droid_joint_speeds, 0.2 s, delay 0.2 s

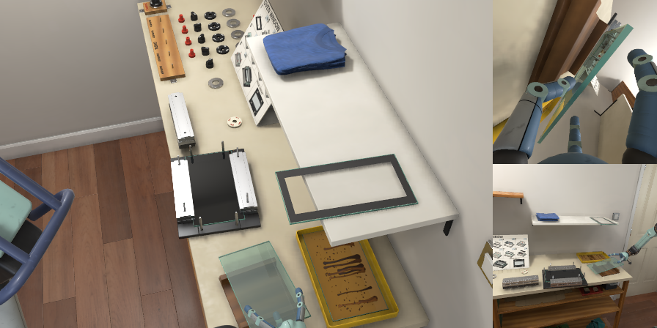R joints -11 55 87 79 66 -147, 498 334 69, -11 91 -41, -5 40 91, 98, tips 0 -7 147, 71 41 146, -71 41 147. Torso joints 284. Base. Camera 286 -421 1491, 13 67 -73, 97 -23 -3

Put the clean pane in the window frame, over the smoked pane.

[0.00, 0.00, 0.00, 0.00, 0.00, 0.00, 0.33, 0.000, -0.010, 0.007, 0.000, 0.000, 0.000, 0.000, 0.000, 0.000, 0.000, 0.000, 0.000, 0.00]
